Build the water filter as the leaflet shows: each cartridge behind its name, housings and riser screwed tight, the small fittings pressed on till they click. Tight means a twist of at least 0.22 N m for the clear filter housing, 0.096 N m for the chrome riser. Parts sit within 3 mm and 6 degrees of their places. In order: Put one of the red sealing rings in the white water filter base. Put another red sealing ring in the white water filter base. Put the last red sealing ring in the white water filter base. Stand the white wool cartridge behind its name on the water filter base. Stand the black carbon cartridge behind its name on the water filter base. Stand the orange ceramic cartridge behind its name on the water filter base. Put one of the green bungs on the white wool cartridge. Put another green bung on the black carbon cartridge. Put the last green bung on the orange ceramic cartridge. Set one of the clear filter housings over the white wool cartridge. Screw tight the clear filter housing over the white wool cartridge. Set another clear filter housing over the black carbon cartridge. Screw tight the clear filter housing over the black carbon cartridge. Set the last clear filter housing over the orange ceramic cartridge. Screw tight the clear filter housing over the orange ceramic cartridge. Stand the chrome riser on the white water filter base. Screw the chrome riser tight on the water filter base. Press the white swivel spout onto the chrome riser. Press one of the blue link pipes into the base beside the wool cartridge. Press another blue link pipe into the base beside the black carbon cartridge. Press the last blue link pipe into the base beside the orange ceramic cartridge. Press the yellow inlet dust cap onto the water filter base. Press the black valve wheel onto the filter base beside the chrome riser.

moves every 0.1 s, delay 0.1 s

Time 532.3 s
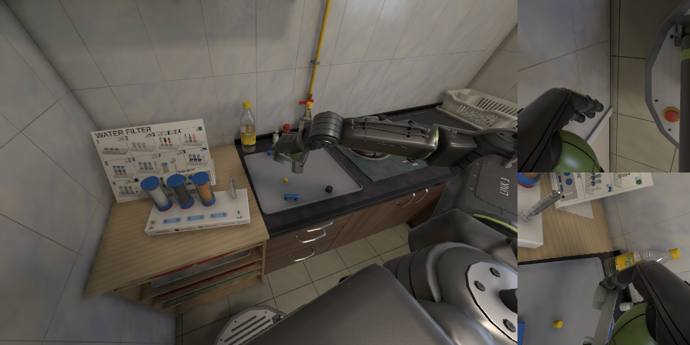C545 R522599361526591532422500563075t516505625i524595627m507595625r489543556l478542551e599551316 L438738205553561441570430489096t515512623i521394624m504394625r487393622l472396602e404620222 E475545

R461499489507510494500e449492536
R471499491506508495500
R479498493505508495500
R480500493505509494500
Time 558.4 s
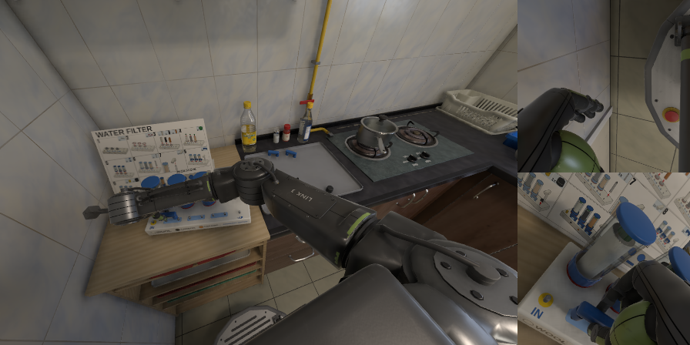C545 R420632331500600500487500599005t516533624i516561625m507545563r490543556l478542551e499574316 L439738205553561441570429489096t515512623i521394624m504394625r487393622l472396602e405620222 E475545

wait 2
R502499500500500499500
R502500501500500498500
R502500501500500498500
R502501501
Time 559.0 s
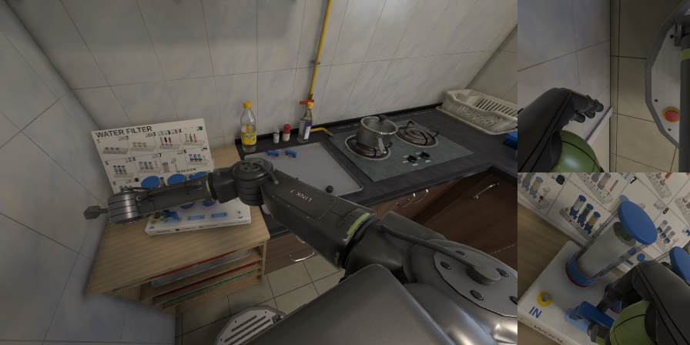C545 R421632331502600500487501599005t516533624i516561625m507545563r490543556l478542551e499574316 L439738205553561441570429489096t515512623i521394624m504394625r487393622l472396602e405620222 E475545

R502503500500501499500
R502504500
R501504500
R501504500t501515495
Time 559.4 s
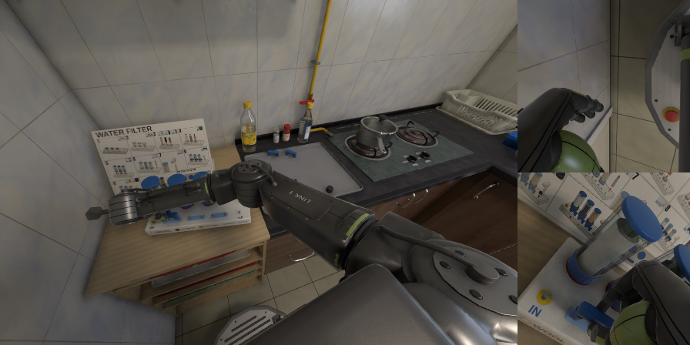C545 R421634332503600499488501599005t516533624i516561625m507545563r490543556l478542551e498575315 L439738205553561441570429489096t515512623i521394624m504394625r487393622l472396602e405620222 E475545

R501504499
R502504499
R502505499
R501506499
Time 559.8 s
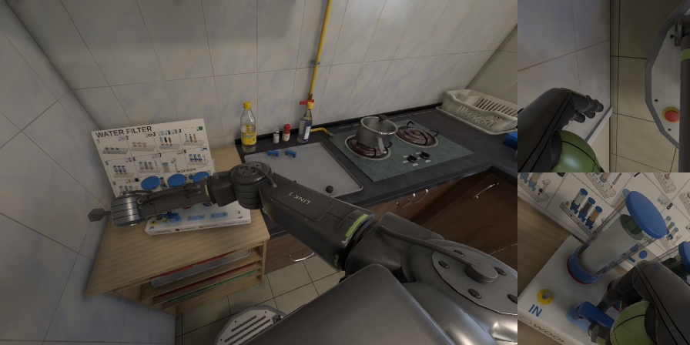C545 R421636332503600500488501599005t516533624i516561625m507545563r490543556l478542551e498576314 L439738205553561441570429489096t515512623i521394624m504394625r487393622l472396602e405620222 E475545

hold
R501500499
hold
hold
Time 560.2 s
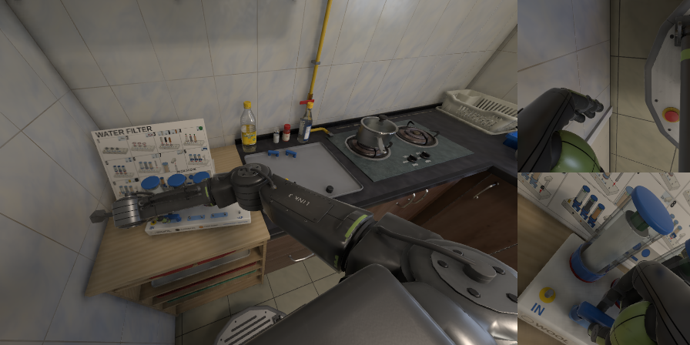C545 R421637332503600500488501599005t516534624i516561625m507545563r490543556l478542551e498577314 L439738205553561441570429489096t515512623i521394624m504394625r487393622l472396602e405620222 E475545

R501500499t502524490i504475489r500500501
R501503499t504537480i507463479m500500501
R501505499t505540477i508461476
R502507499t506540478i509460476m499500500
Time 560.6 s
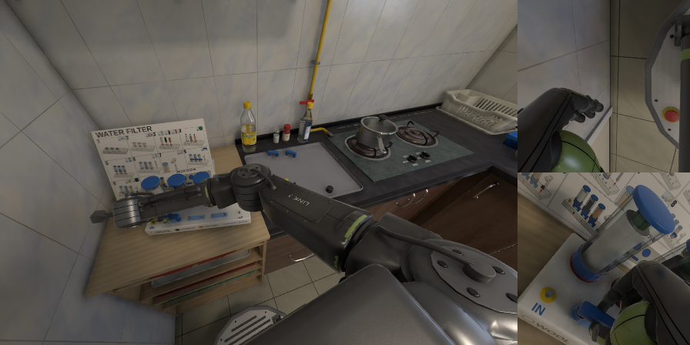C545 R420638332503600500488501599003t515535623i516561625m507545564r490543557l478542551e497577314 L439738205553561441570429489096t515512623i521394624m504394625r487393622l472396602e405620222 E475545

R502510499t506539478m500500499r500500499
R502512500i509459475
R502513500i509459476
R502513500
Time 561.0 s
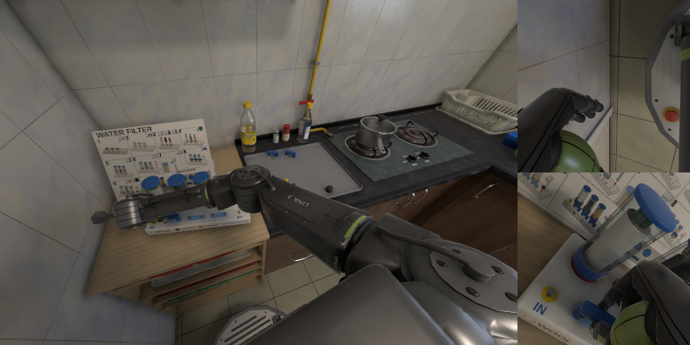C545 R420639332502600501488500599002t515536623i515562625m507545563r490543556l478542551e497578314 L438738205553561441570430489096t515512623i521394624m504394625r487393622l472396602e404620223 E475545

R502514500
hold
hold
R501502501499500499500
R502503501
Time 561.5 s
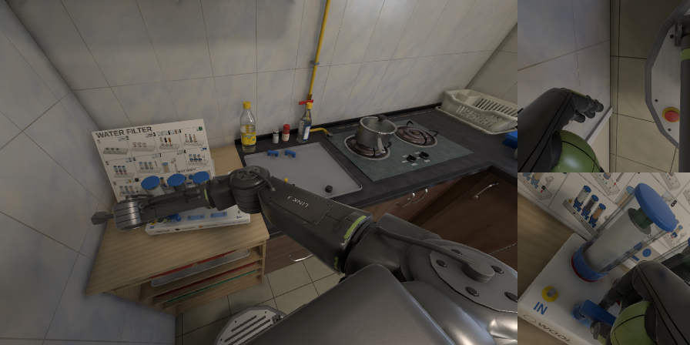C545 R420639332502600501488499599002t515537623i515563625m507545563r490543556l478542551e496578314 L438738205553561441570430489096t515512623i521394624m504394625r487393622l472396602e404620223 E475545

R502502501
R502499500499500500500
R502497500
R501496500
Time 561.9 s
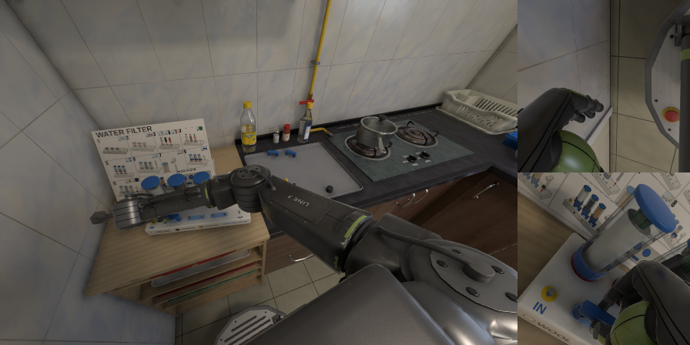C545 R420638332503600500488501599002t515536623i515562625m507545563r490543556l478542551e498577314 L439738205553561441570429489096t515512623i521394624m504394625r487393622l472396602e405620222 E475545

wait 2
Rt504530485i506467484
Rt501511496i502488496
Rt500499500i500501500
R501497500t500497500i499503500
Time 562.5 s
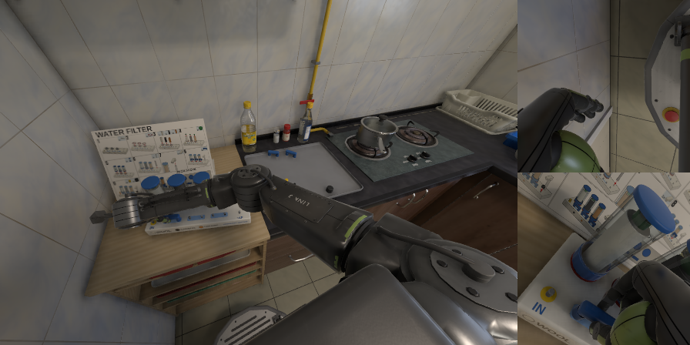C545 R421638332503600500488501599005t515534623i516563625m507545563r490543556l478542551e498577314 L439738204553561441570429489096t515512623i521394624m504394625r487393622l472396602e405620221 E475545

Rt500496500i500505500
Rt500486500i500512500m500499505r500498504l501498502
Ri500509500m500499506r500499504l500499503
Rt500492501i500504500m500500506r500498507l501498506
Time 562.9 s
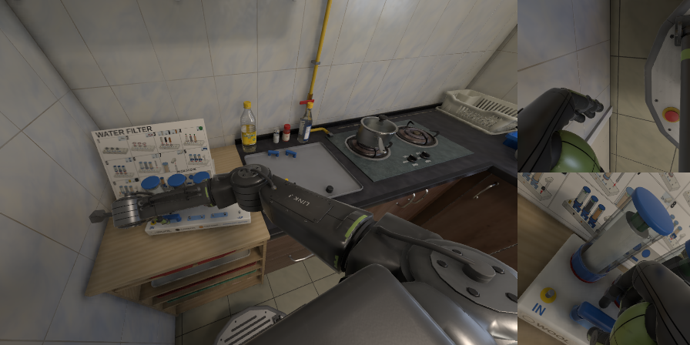C545 R421637332503600500488501599022t515522624i515574625m507544567r490541559l478540553e498577314 L439738205553561441570429489096t515512623i521394624m504394625r487393622l472396602e405620222 E475545

Rm500500506
Rm500500505r500499505l500500503
Rr500500502l500500502
Rm500500502r500500502
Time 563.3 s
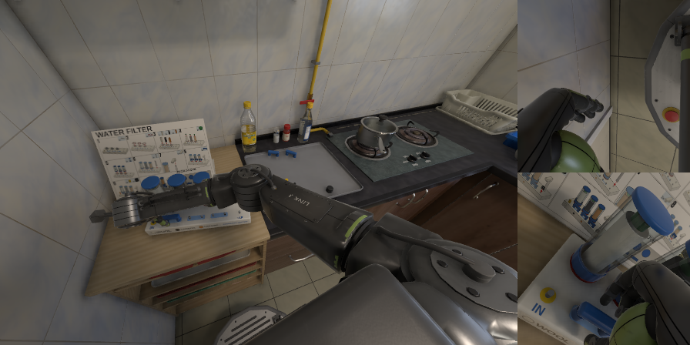C545 R421637332503600499488501599024t515520625i515574625m507544573r490540565l478540558e498577314 L439738205553561441570429489096t515512623i521394624m504394625r487393622l472396602e405620222 E475545

R502497499
R502489499l500500501
R502480499
R506476498
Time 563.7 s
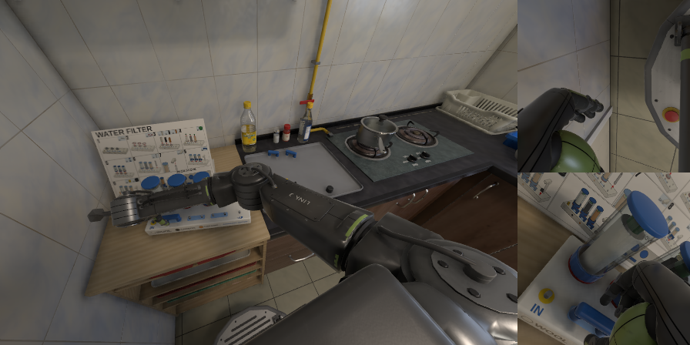C545 R421634332503600500488501599024t515520625i515574625m507544574r490540566l478539559e498576314 L439738205553561441570429489096t515512623i521394624m504394625r487393622l472396602e405620222 E475545

R512477494
R522478489
R532479484e522492518
R539481480e526493519
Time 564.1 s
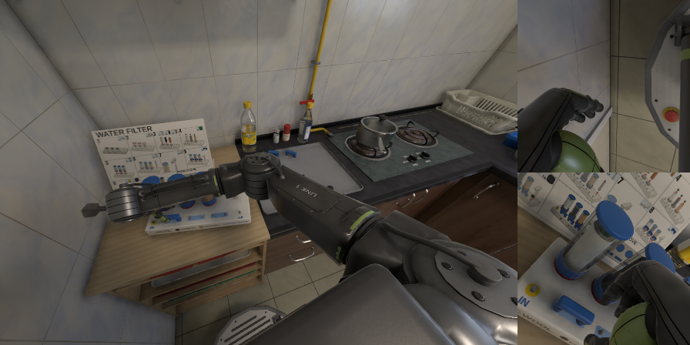C545 R429624327502600500488500599024t515520625i515574625m507544574r490540566l478539560e505572321 L439738205553561441570429489096t515512623i521394624m504394625r487393622l472396602e405620222 E475545

R543483479499500499500e526495517
R544485478e523485516
R543486479e521470516
R541487480e518466513
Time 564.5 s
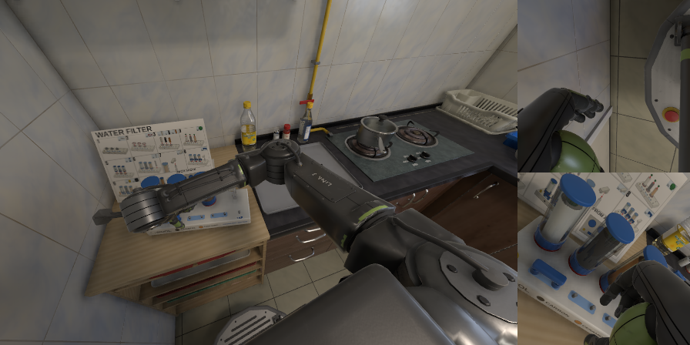C545 R444618319502600500488500599024t515520625i515574625m507544574r490540566l478539560e513569327 L439738205553561441570429489096t515512623i521394624m504394625r487393622l472396602e405620222 E475545

R538488481e515470509
R531491485e511473506
R523494489e506477502
R513496494e503486501
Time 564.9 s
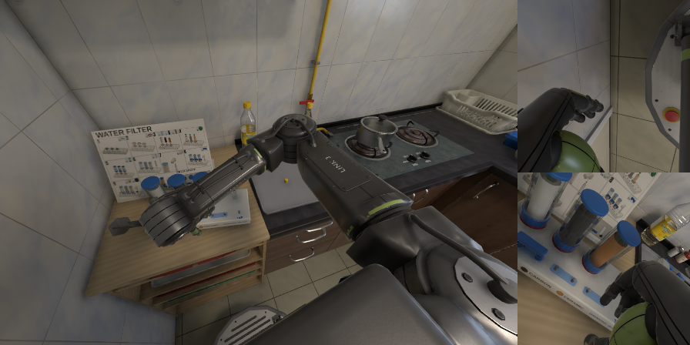C545 R459613311502600500487500599024t515520625i515574625m507544574r490540566l478539560e521553331 L439738205553561441570429489096t515512623i521394624m504394625r487393622l472396602e405620222 E475545

hold
hold
hold
hold
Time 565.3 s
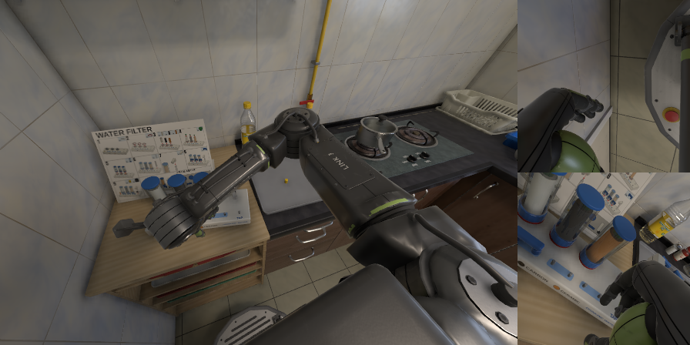C545 R460613311503600499488501599024t515520625i515574625m507544574r490540566l478539560e521552331 L439738205553561441570429489096t515512623i521394624m504394625r487393622l472396602e405620222 E475545

hold
B504499500
B514496501
B527493502
B536490503
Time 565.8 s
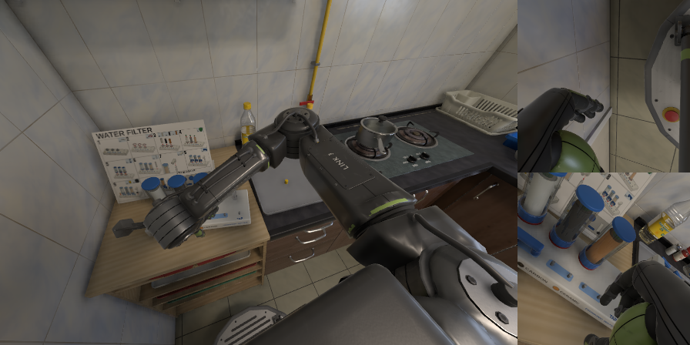C545 R460613312503600500488500599024t515520625i515574625m507544574r490540566l478539560e520553336 L439739206553562441570430489096t515512623i521394624m504394625r487393622l472396602e404621226 E475545

B536490503
B527493502
B512497501
hold
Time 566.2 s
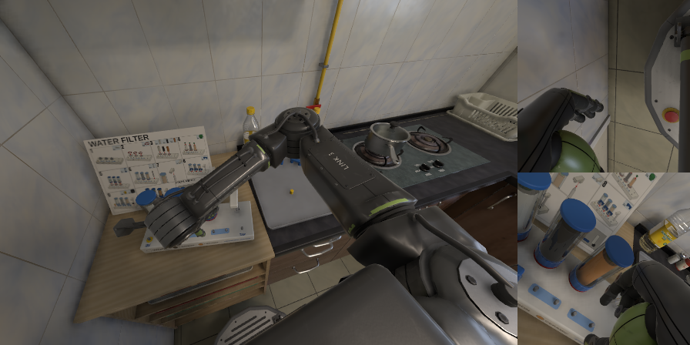C546 R461614310503600498488502599024t515520625i515574625m507544574r490540566l478539560e521552328 L439738202553561440570429490096t515512623i521394624m504394625r487393622l472396602e405620218 E475545

hold
hold
hold
hold
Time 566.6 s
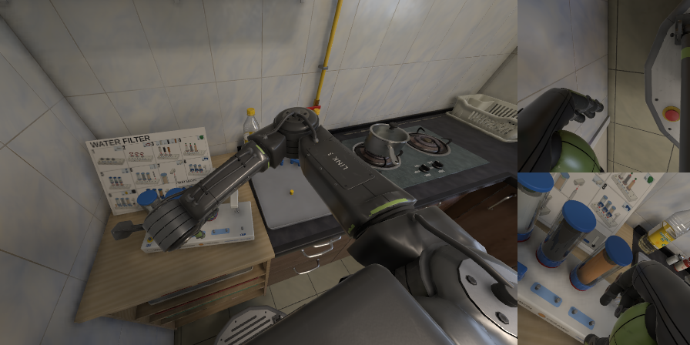C545 R460613311503600500487500599024t515520625i515574625m507544574r490540566l478539560e521553333 L439739205553561441570430489096t515512623i521394624m504394625r487393622l472396602e405621223 E475545

hold
hold
hold
hold
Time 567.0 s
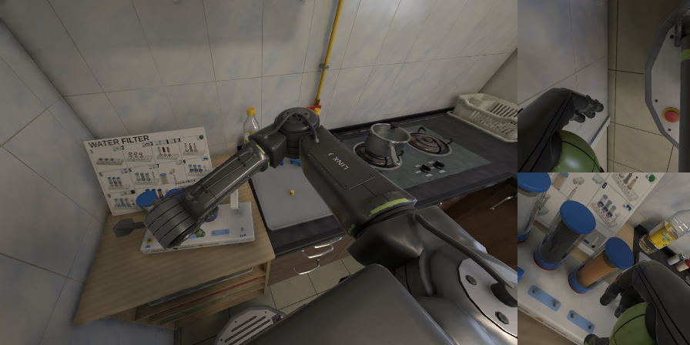C545 R460614311503600499488501599024t515520625i515574625m507544574r490540566l478539560e521552331 L439738204553561441570429489096t515512623i521394624m504394625r487393622l472396602e405620221 E475545

R503488502e501486499 L501499500
R505477507500501500500e506473500
R510471516500502500500e516470502
R516472524500503501500e527467503
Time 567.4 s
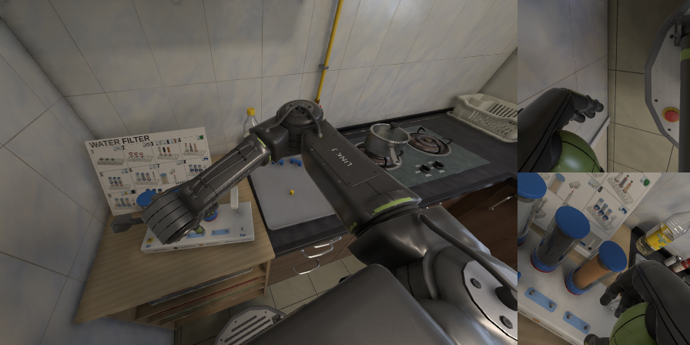C545 R461609312503600500488501599024t515520625i515574625m507544574r490540566l478539560e522547331 L439739205553561441570429489096t515512623i521394624m504394625r487393622l472396602e405620222 E475545

R522477535500503501500e537473504
R526484542500503500500e544486506
R529492545e546499506
R529496546500502500500e545503504
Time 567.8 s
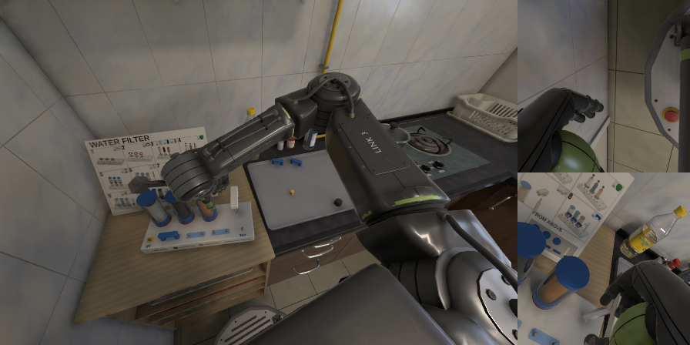C545 R471599329503600500493501600024t515520625i515574625m507544574r490540566l478539560e542537334 L439738205553561441570429489096t515512623i521394624m504394625r487393622l472396602e405620222 E475545

R529499546500503501500e542504501
R528499546500503501500e540509500
R528499545500503500500
R528499545501503500500
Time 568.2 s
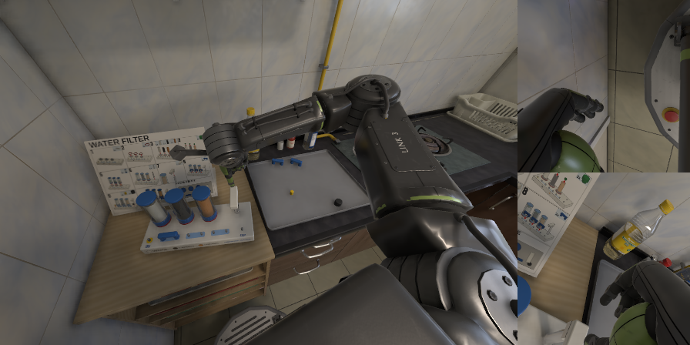C545 R481599346502600499496501600024t515520625i515574625m507544574r490540566l478539560e556539334 L439738205553561441570429489096t515512623i521394624m504394625r487393622l472396602e405620222 E475545

R529499546501503500500
R528499545501503501500
R528499545501503501500e521503495
R528499545501503500500e515502496
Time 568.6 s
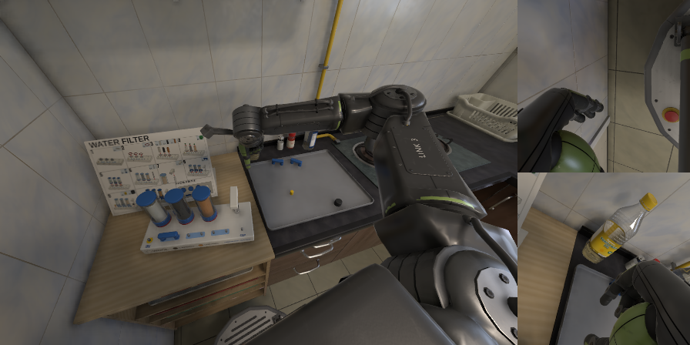C545 R495599368501600499501501600024t515520625i515574625m507544574r490540566l478539560e570542331 L439738205553561441570429489096t515512623i521394624m504394625r487393622l472396602e405621221 E475545

R528498545501503500500e511503497
R528500545500503500500e508505498
R528502545500504501500e505506499
R527506544501504501500e500506501
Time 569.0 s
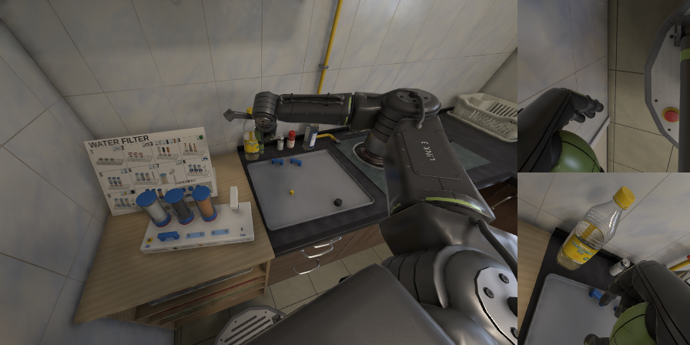C545 R507599388501600498505501600024t515520625i515574625m507544574r490540566l478539560e574544331 L439738205553561441570429489096t515512623i521394624m504394625r487393622l472396602e404620221 E475545

R526512543502503500500
R524518541502503500500
R522526537501504500500
R519533532501504501500
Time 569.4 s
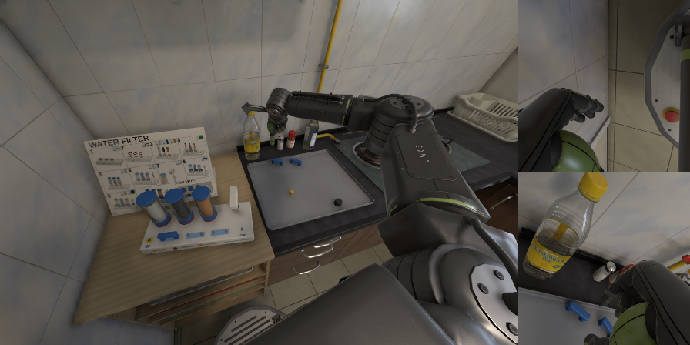C545 R518606407501600499511501599024t515520625i515574625m507544574r490540566l478539560e571549332 L438738205553561441570430489096t515512623i521394624m504394625r487393622l472396602e404620221 E475545

R515540525501503501500
R511545518501503500500
R507547512502503500500e483524503
R503545507e483522502
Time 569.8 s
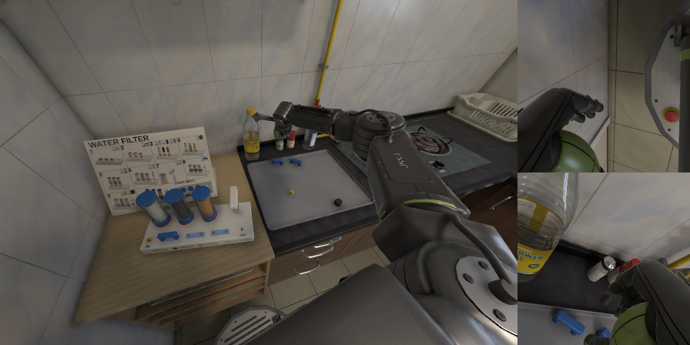C545 R524622417500600499515501599024t515520625i515574625m507544574r490540566l478539560e566557333 L439738204553561441570429489096t515512623i521394624m504394625r487393622l472396602e404620221 E475545

R500537502501501500500
R499528499
R499514499
R499504499
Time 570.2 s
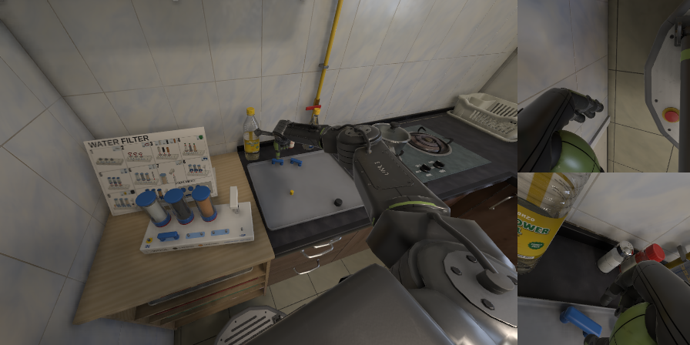C545 R525640419500600500517500599024t515520625i515574625m507544574r490540566l478539560e560566334 L439738204553561441570429489096t515512623i521394624m504394625r487393622l472396602e405620221 E475545

hold
hold
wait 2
R499498498
hold
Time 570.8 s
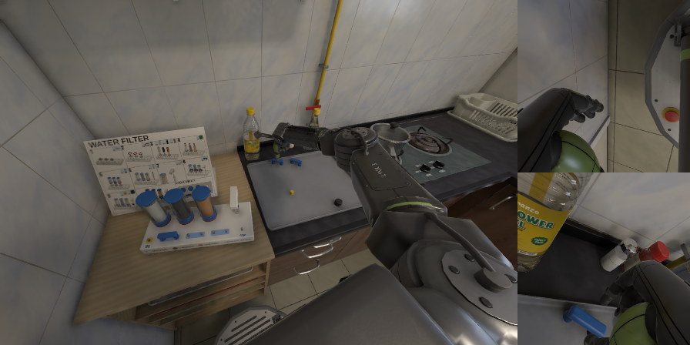C545 R525640419500600500517500598024t515520625i515574625m507544574r490540566l478539560e560566334 L439738204553561441570429489096t515512623i521394624m504394625r487393622l472396602e404620221 E475545

hold
R500499499
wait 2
R500501499500503501500
R500504500500505501500
